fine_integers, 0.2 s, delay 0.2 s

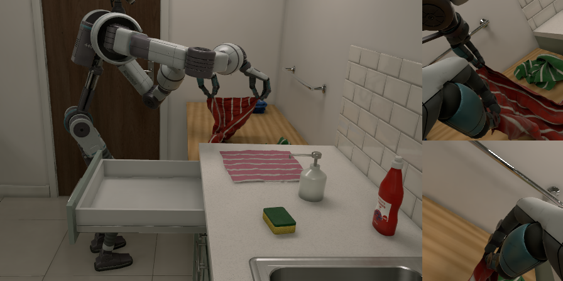R 746 -365 1041, 10 -5 -99, 91 -39 11, 0, tips 22 52 152, 30 70 154, 6 69 153. L 508 -262 1040, 23 -13 -96, -85 46 -26, 0, tips 22 -53 151, 30 -67 153, 6 -67 153. Base. Camera -367 -2105 1503, 41 85 -33, 91 -42 5
74561,-36508,104109,25477,16741,850,0,2159,5186,15154,2963,6954,15378,610,6933,15284,50804,-26234,104002,-15343,25634,-3447,0,2184,-5320,15123,2982,-6745,15298,559,-6673,15337,0,0,0

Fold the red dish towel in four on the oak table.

75645,-36702,109840,25023,16431,1373,0,2213,5757,14960,2941,6392,15181,612,6851,15251,50725,-25867,109752,-15096,25211,-4281,0,2290,-5823,14961,2943,-6382,15221,582,-6509,15263,-7,8,3
